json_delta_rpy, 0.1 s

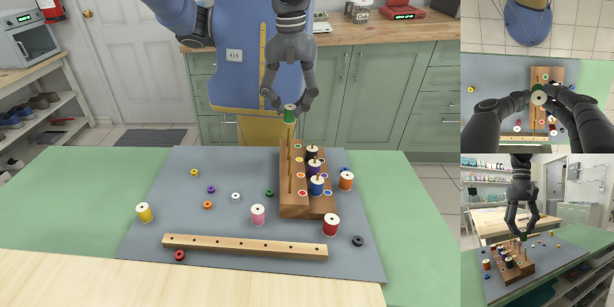R 484 196 192, 0 3 -100, -17 98 3, 16, tips 0 -20 176, 15 19 178, -15 18 178. Camera 1080 272 509, -73 -30 -61, -32 94 -9

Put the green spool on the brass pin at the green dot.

{"arm": {"position": {"x": -3.3, "y": -0.9, "z": -4.0}, "rotation": {"roll": 0.7, "pitch": -0.1, "yaw": 0.0}, "grip": 0.01}}
